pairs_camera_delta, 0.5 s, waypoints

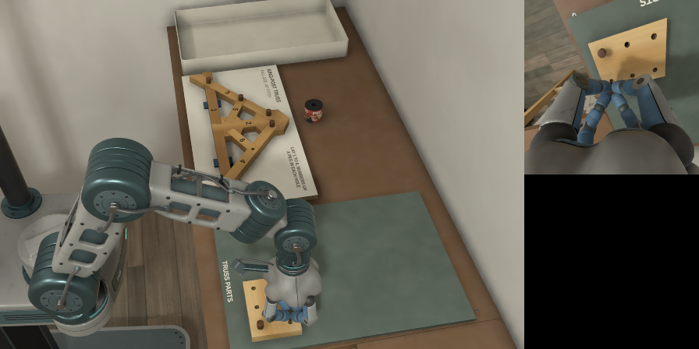R 56 262 1178, 1 68 73, 78 -46 41, 8, tips 0 -14 154, 13 0 155, 0 13 154, -13 0 154. Base. Camera 1115, -2 -68 -73

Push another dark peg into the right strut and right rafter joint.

position x=-1 y=-17 z=-11 rotation rx=-0.5 ry=+1.0 rz=-1.0 grip=-8 thumb thumb_x=+0 thumb_y=+14 thumb_z=-9 index index_x=-25 index_y=+0 index_z=-17 middle middle_x=+0 middle_y=-22 middle_z=-15 ring ring_x=+24 ring_y=+0 ring_z=-17 | base forward=+0 left=+0 turn_left=+0.0
